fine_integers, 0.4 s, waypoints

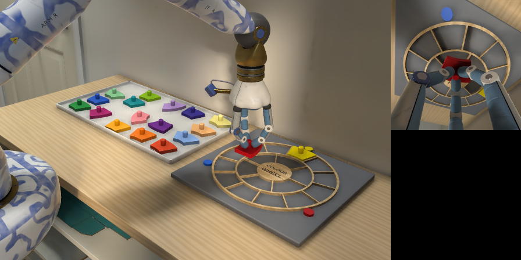R 593 -215 86, 0 -6 -100, 99 -12 1, 9, tips 0 -11 146, 10 6 146, -12 7 146. Base. Camera -145 -703 543, 67 59 -44, 67 -74 3
59274,-21490,8608,23159,20481,-631,883,0,-1147,14577,1023,630,14573,-1178,712,14561,0,0,0

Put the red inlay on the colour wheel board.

56319,-33310,8569,27705,13418,-1101,0,0,-248,14171,-80,31,13971,27,9,13955,-2,1,0
